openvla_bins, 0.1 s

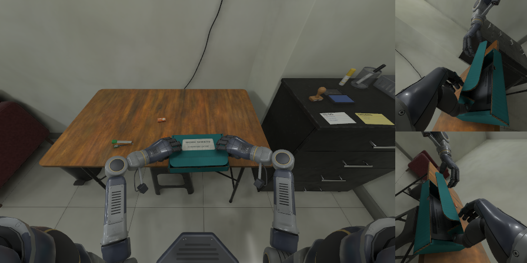R 116 88 649, -37 17 91, -81 -55 -22, 42, tips 15 18 124, 21 75 125, 4 75 125, -12 75 121, -27 77 109. L -104 94 644, 34 14 93, -78 60 20, 44, tips 14 -14 125, 21 -74 126, 4 -74 125, -12 -69 121, -28 -71 109. Base. Head 0 48. Camera 638, 0 -67 -74

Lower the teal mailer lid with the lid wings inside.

128 128 129 128 128 128 71 128 129 128 128 128 128 128 128 128 128 128 128 128 128 128 127 128 128 128 128 128 79 128 128 128 128 128 128 128 128 128 128 128 128 128 128 128 128 128 128 128 128
